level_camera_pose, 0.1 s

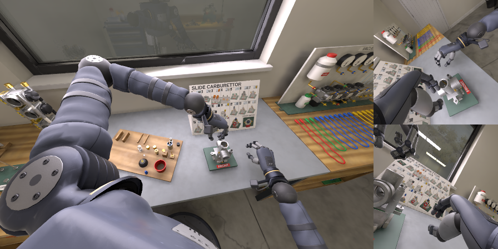R 318 560 326, -13 70 70, 8 -70 71, 23, tips 15 28 124, 23 65 125, 6 66 125, -10 41 66, -22 39 59. L 130 455 330, 1 100 -3, -98 0 -22, 21, tips 16 -30 123, 23 -65 125, 6 -67 125, -10 -40 65, -21 -39 59. Base. Head 32 48. Camera 632, 0 74 67, 100 0 0
R579640331487570570508430571023t500500500i500500500m500500500r500500500l500500500 L532614333501600497402500478021t500500500i500500500m500500500r500500500l500500500 B500500500 E500500

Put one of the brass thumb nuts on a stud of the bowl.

Ri500499500m500499500 L519618335501600497404500471026t500504501i500498501m500499501l500501500
